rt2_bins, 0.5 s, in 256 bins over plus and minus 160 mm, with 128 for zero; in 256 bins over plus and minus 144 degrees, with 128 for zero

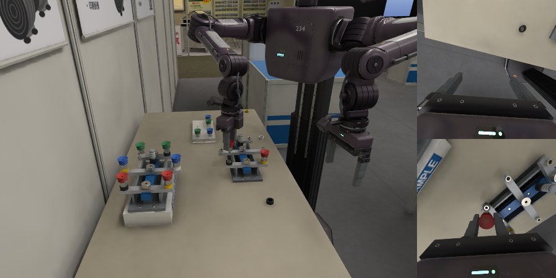R 472 -3 139, 0 -1 -100, -98 -20 0, 32. L 436 383 190, 0 0 -100, -52 -86 0, 110. Base. Camera 1149 624 609, -61 -66 -44, -73 68 -2

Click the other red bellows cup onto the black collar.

0 128 127 119 128 128 128 255 128 128 128 128 128 128 0 128 128 128
